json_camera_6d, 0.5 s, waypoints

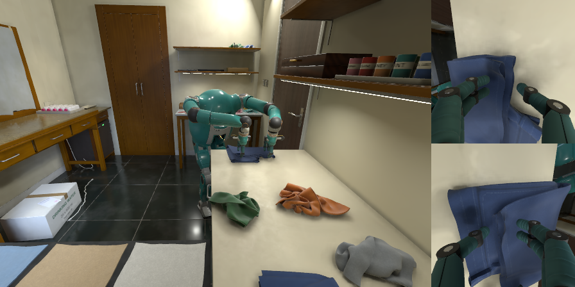R 164 57 1271, -3 77 64, -2 -64 77, 45, tips 0 -32 145, 12 30 146, -12 31 147. L 343 58 1282, -2 76 65, 3 65 -76, 46, tips 0 32 145, 12 -31 146, -12 -31 146. Base. Camera 1347, 1 -93 -36
{"right": {"position": [0.164, 0.057, 1.271], "rotation": [-0.999, -0.005, -0.034, -0.023, -0.642, 0.766], "gripper": 0.045, "thumb": [0.000, -0.032, 0.145], "index": [0.012, 0.030, 0.146], "middle": [-0.012, 0.031, 0.147]}, "left": {"position": [0.343, 0.058, 1.282], "rotation": [1.000, -0.005, 0.030, 0.026, 0.648, -0.761], "gripper": 0.046, "thumb": [0.000, 0.032, 0.145], "index": [0.012, -0.031, 0.146], "middle": [-0.012, -0.031, 0.146]}, "base": [0.000, 0.000, 0.000]}

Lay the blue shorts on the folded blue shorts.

{"right": {"position": [0.160, 0.037, 1.246], "rotation": [-0.999, 0.002, -0.053, -0.047, -0.498, 0.866], "gripper": 0.045, "thumb": [0.000, -0.032, 0.145], "index": [0.012, 0.030, 0.146], "middle": [-0.012, 0.031, 0.147]}, "left": {"position": [0.347, 0.038, 1.255], "rotation": [1.000, -0.007, 0.030, 0.030, 0.510, -0.860], "gripper": 0.046, "thumb": [0.000, 0.032, 0.145], "index": [0.012, -0.031, 0.146], "middle": [-0.012, -0.032, 0.146]}, "base": [0.000, 0.000, 0.000]}
